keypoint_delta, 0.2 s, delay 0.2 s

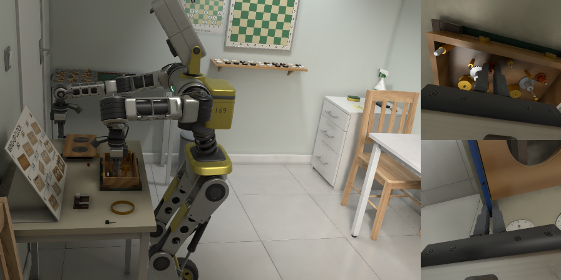R -612 826 1961, 0 100 0, 21 0 -98, 8. L -294 824 1626, 0 100 0, -22 0 98, 11. Base. Camera 854, 4 37 93, 99 -11 0

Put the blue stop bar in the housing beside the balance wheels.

R500456500502501492498501507 L500500500502501490498501511 B500500500
